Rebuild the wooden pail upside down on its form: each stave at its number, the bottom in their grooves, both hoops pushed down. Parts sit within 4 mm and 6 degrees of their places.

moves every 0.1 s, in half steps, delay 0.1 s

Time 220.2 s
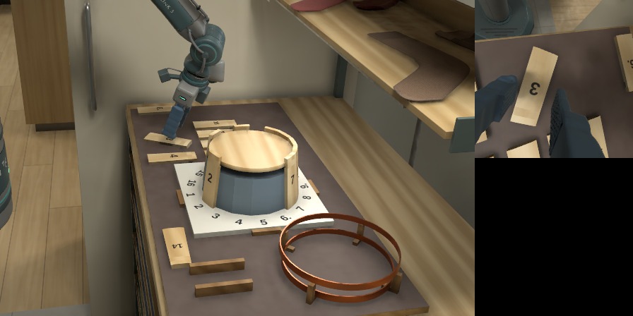C528 R469663604467591526528483594046e422539571

R495500498
R497500499500500504500
hold
hold
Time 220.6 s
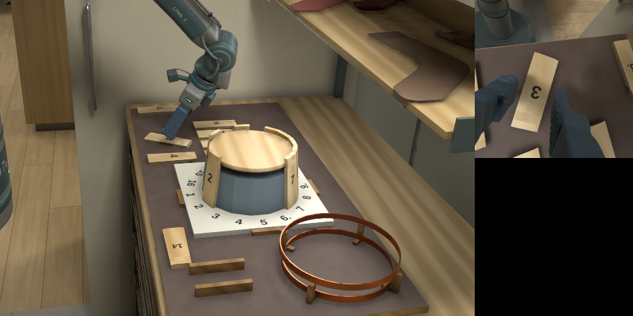C528 R469663604457587524529488595046e426545571

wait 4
R498498501
hold
hold
R497496499
R497500499
R497512497503500497500
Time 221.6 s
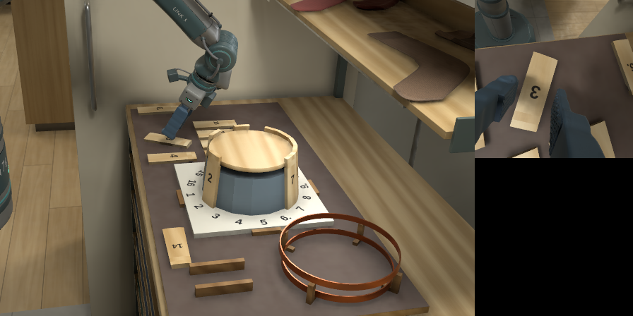C528 R469663604457587524529488595046e426545571

R496528495504500494500
R498532494
R498526494
R498516496
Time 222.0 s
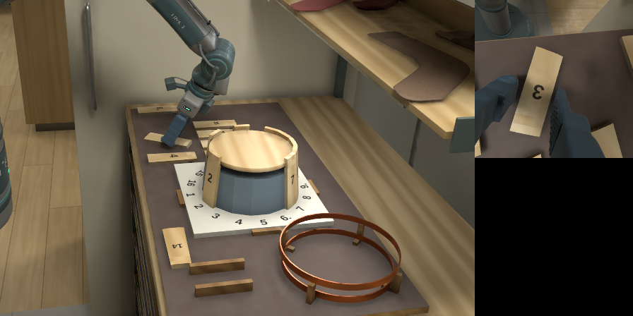C528 R468669604459588526529485595046e427546571

R497508497
R497506497
R497506497500500500503
R497506499502500499482
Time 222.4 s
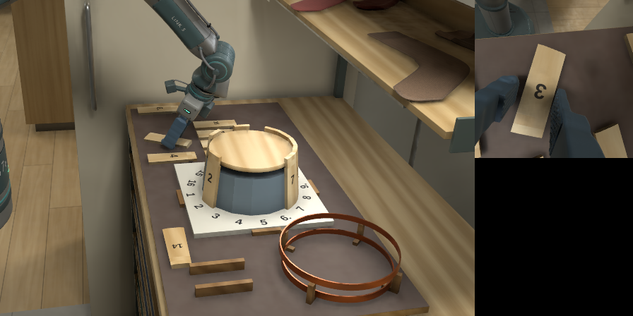C528 R468670603459588525529486595045e427548571

hold
hold
hold
hold
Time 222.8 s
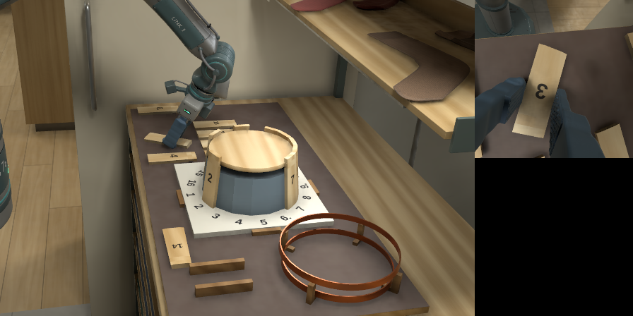C528 R469670603459588525529486595037e427548571

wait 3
R496494502
R497482497
R497470477504494490500
R500460454507488480500
R501456435510484472500
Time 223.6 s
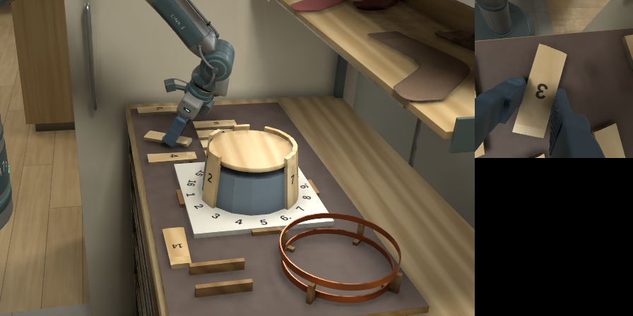C528 R469668602461588526527484595037e426545570

R501458424511482469500
R501462419511480469500
R502464421509480470500
R502468423509480470500
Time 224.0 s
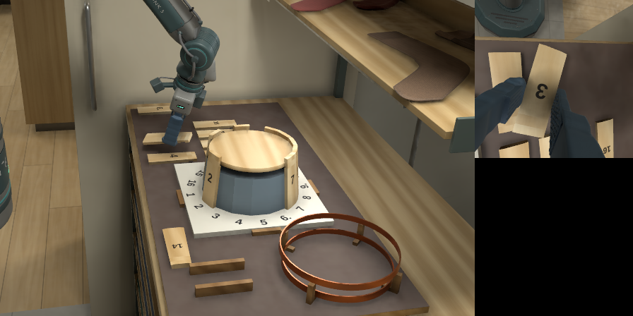C528 R469660587477593529511472596037e418531560

R501470426510480468500
R500472428510480468500
R502472432510480468500
R504474433511480469500
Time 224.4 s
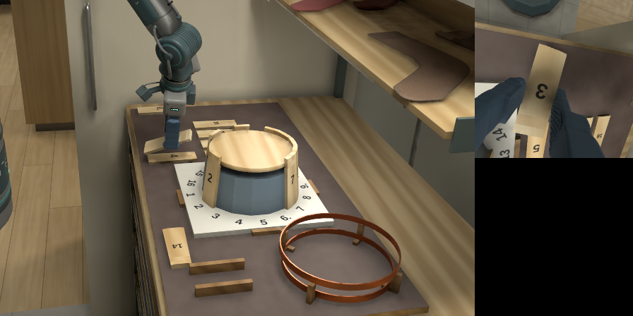C528 R470654572493594534491465593037e410522550

R506476432511478469500
R507478434508480468500
R506480437508480468500
R509482438510480468500
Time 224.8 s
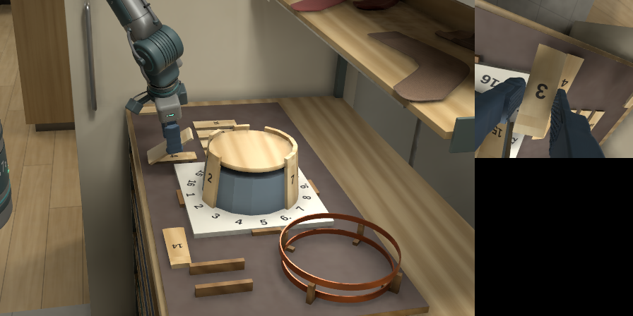C528 R471649558508591541469463588037e405518541

R511484439511480469500
R515486437511480469500
R516488439510480468500
R518490440512480467500
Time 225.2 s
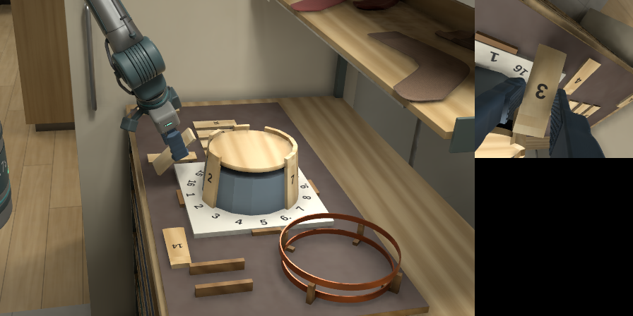C528 R473647545521584549450466580037e402518531

R521492441510480468500
R525494440510478468500
R527498441510478468500
R531500439513480469500
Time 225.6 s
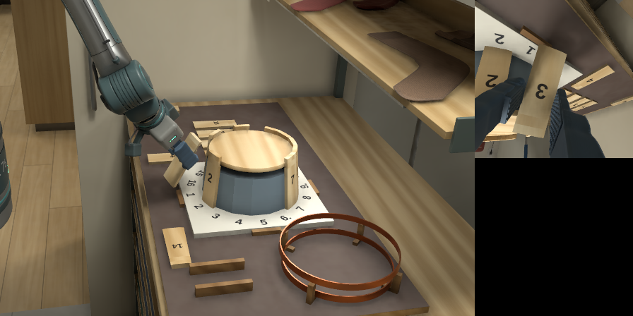C528 R478645533531574559432474568037e404523520

R535502440513482469500
R539506443510480468500
R542508445510480468500
R544510449511482469500
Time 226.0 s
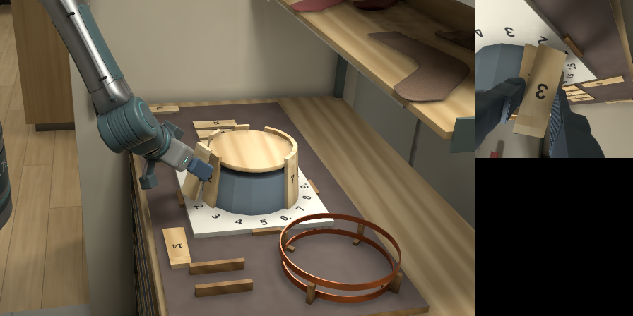C528 R485646520536562570418485555037e408534508

R542512456513482469500
R530510472511486474500
R517506489507490482500
R506500500502496490500
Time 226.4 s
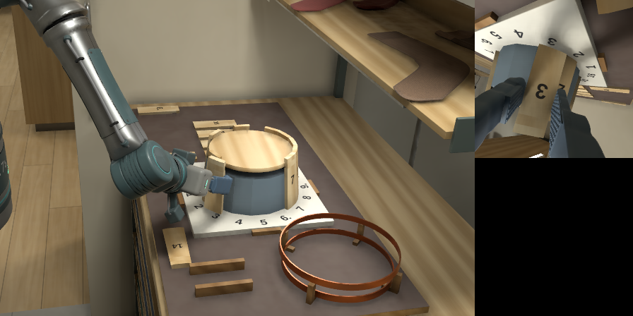C528 R493649511537548579410499543037e414550498

hold
hold
R496496502500500500500
hold
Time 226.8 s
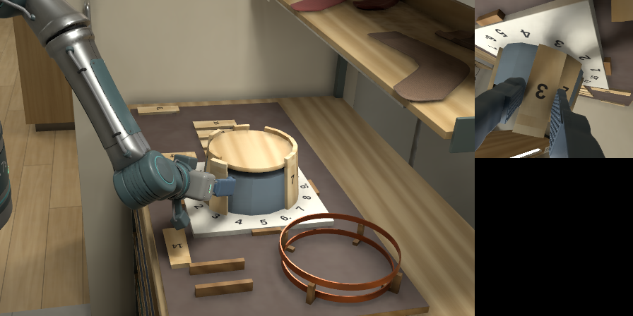C528 R494650511537546581409502541037e415553497

R501500508
R509508522
R511512530500498500500
R507510527
R501506517
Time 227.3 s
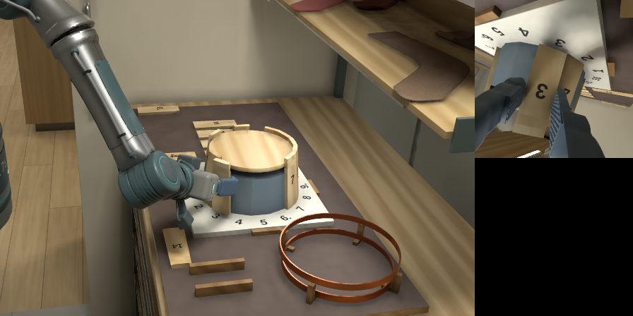C528 R496651514537546581409502541037e416554499

R495502509
R493500503500500500510
R496498502500500500508
hold
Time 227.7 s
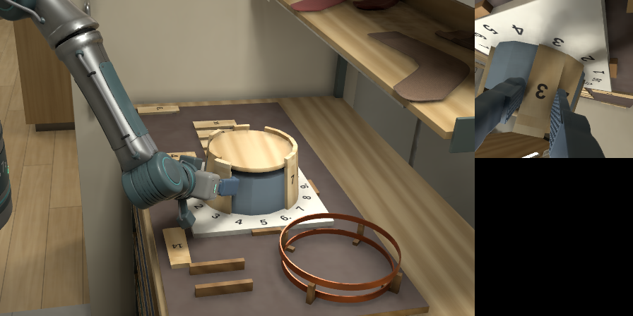C528 R496653516537546581408502540037e417554500

hold
R496498502
R494498500
R492496501
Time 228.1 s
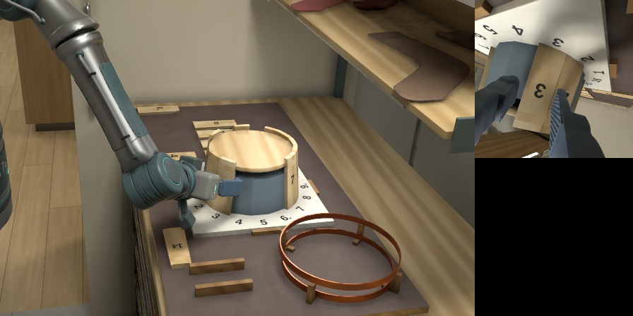C528 R496653516536546581408502540045e417554500

R494496500
hold
hold
hold
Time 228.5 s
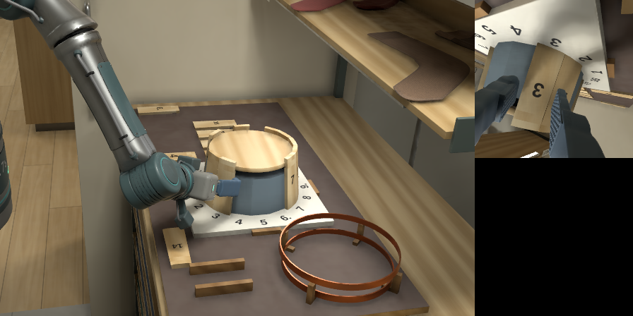C528 R495653516537546581408502540045e417554499

hold
hold
R497496503
hold
R497496503
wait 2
R490494491
R484488476
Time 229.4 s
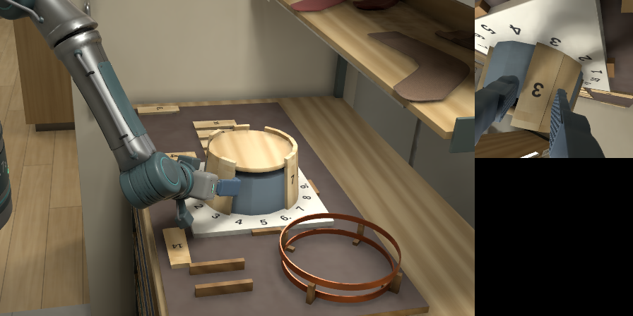C528 R495653516536546581408502540045e417554499

R479478455500498496500
R476468438
R475466419
R476466412
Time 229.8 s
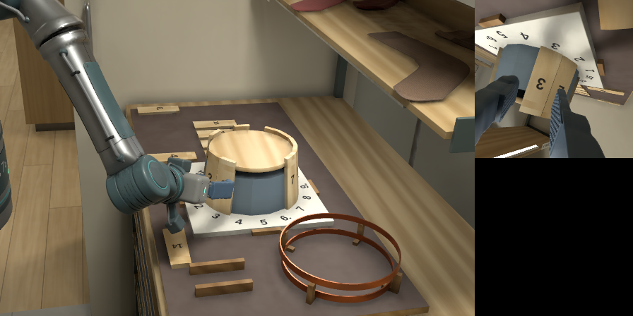C528 R491648506537545582408503539045e413553495

R482474425499500503500
R487482449499502503500
R492490475
hold
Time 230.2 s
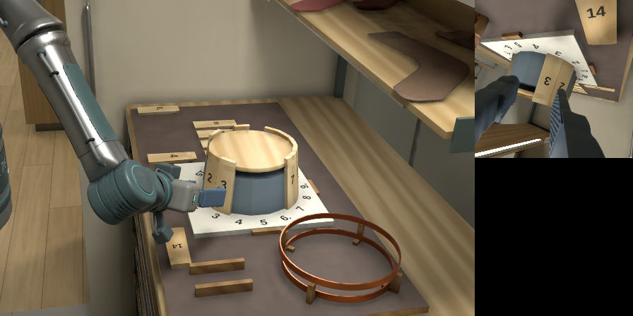C528 R488644492537546581408502540045e409554489

hold
hold
B502504500
B508515500
B516529500
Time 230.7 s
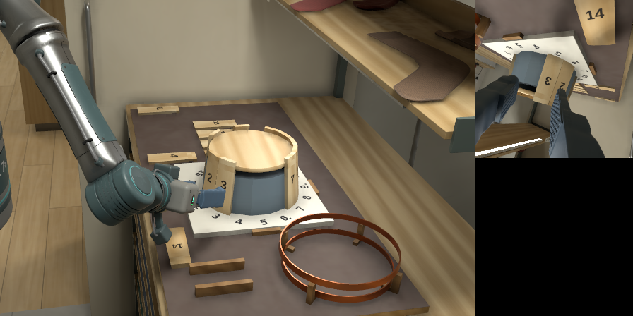C528 R488644492537545581408502540045e409554489

B522539500
B524541500
B520535500
B512521500
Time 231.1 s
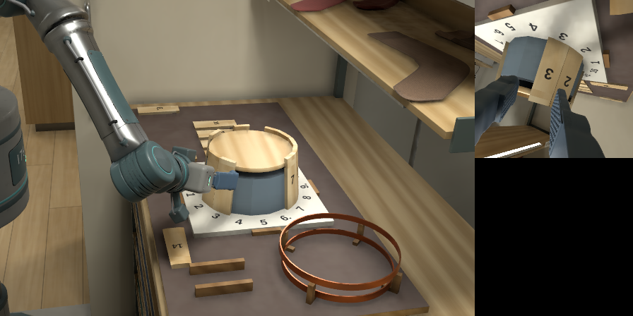C528 R494644509537546581408502540045e414554504

hold
hold
hold
hold
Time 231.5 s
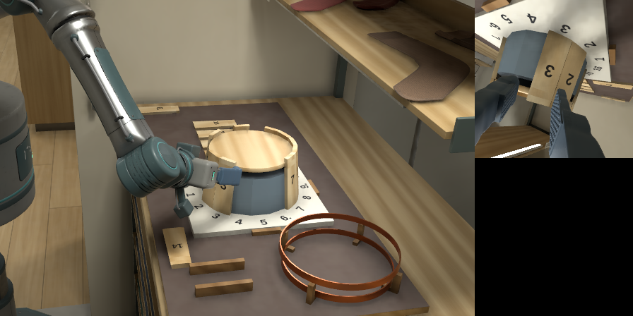C528 R495644511537545581409502540045e416554509

hold
hold
hold
R486490514494504507495
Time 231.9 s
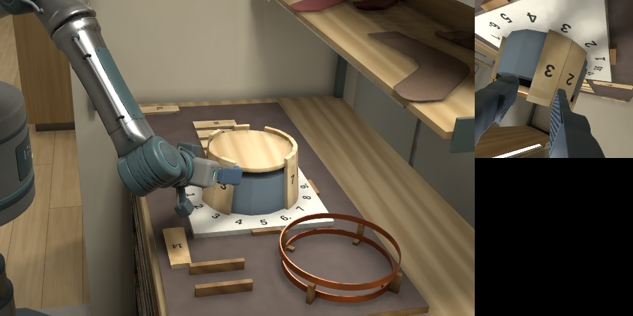C528 R495644512537546581408502540045e416554509

R473480529489508515500
R456468555483512522500
R444466573480514526500
R439468588479514528500
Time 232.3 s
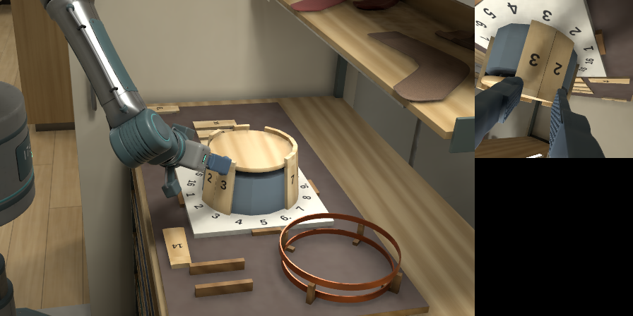C528 R490640519536556575411496546040e413543514

R441472592478514531500
R449478595478514531500
R456484597480516530500
R463490598480516530500
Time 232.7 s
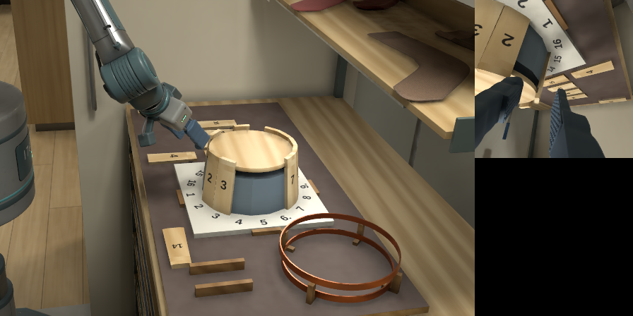C528 R479636538531573561419486557040e405521532

R470494599480514530500
R477498601478514531500
R483504600478514531500
R492510599480516530500
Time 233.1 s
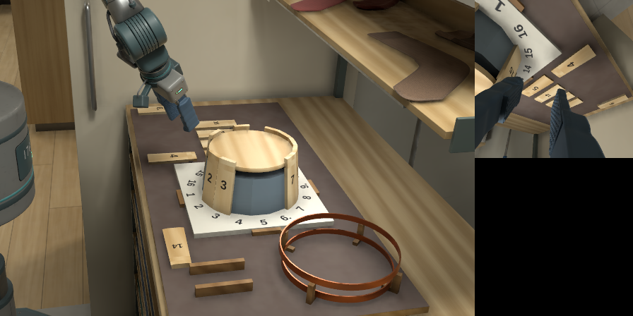C528 R474635558521586547430479569040e400511549

R498516598480516530500
R507522599480516530500
R513526599480516530500
R521532597479516528500
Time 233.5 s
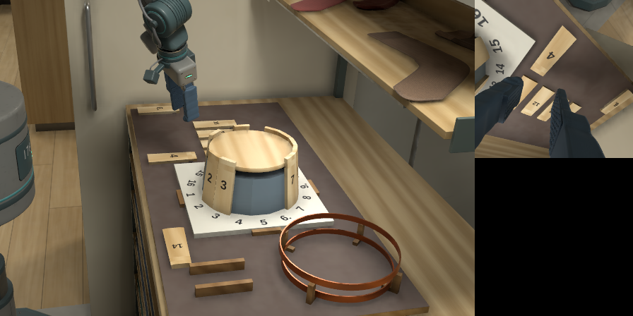C528 R475639578506594532443477579040e403510563

R527536595479516528500
R532540593481516527500
R538544590481516527500
R545546585483516527500
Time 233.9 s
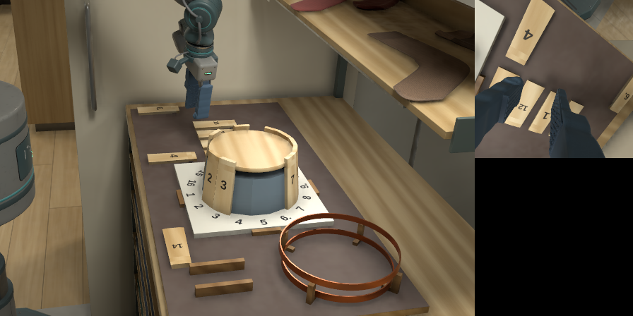C528 R482647597489598519457479588040e415519576

R548550579482516525500
R552554573482516525500
R552554567482514525500
R542544549487512521500
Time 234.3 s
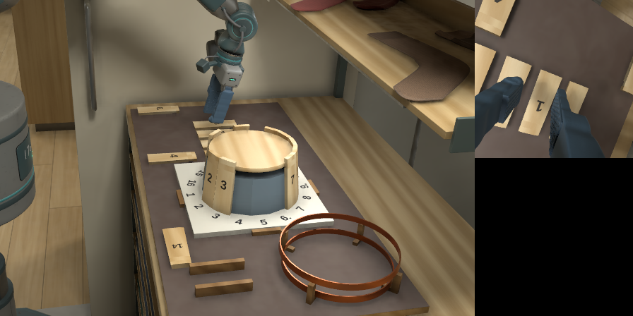C528 R492658613472596508471484594040e430539589

R528530530491510515500
R511512511496506506500
hold
hold
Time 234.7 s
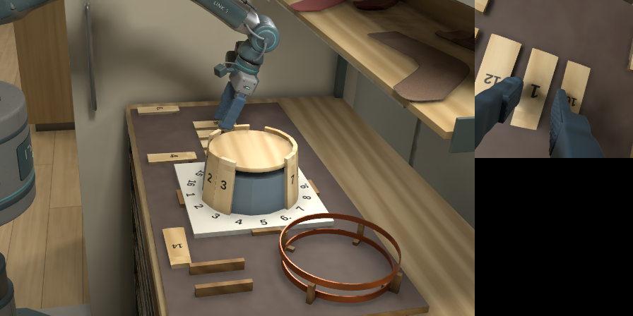C528 R497664619463593503478488597040e439558595

hold
hold
R501498497
R500498496
hold
